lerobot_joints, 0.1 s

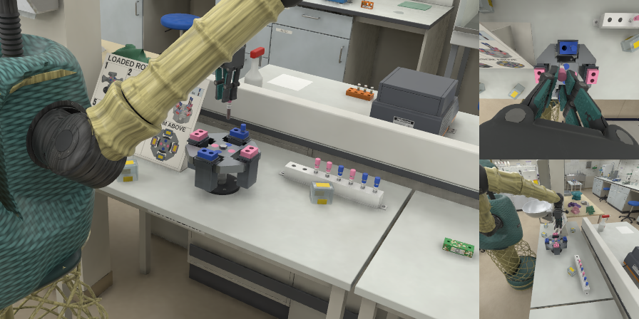R joints 142 28 46 113 129 65 63, 643 -78 280, 0 0 -100, -8 -100 0, 15. Torso joints 591. Base. Camera -518 -1110 881, 68 56 -46, 66 -74 7
{"j1.pos": 141.9, "j2.pos": 27.6, "j3.pos": 45.9, "j4.pos": 112.9, "j5.pos": 129.3, "j6.pos": 64.7, "j7.pos": 62.6, "grip.pos": 13, "t1.pos": 590.8, "forward.pos": 0.0, "left.pos": 0.0, "turn_left.pos": 0.0}

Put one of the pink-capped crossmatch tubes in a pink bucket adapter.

{"j1.pos": 141.2, "j2.pos": 26.7, "j3.pos": 48.4, "j4.pos": 115.7, "j5.pos": 128.3, "j6.pos": 63.7, "j7.pos": 59.2, "grip.pos": 9, "t1.pos": 590.8, "forward.pos": -0.2, "left.pos": 0.0, "turn_left.pos": 0.0}
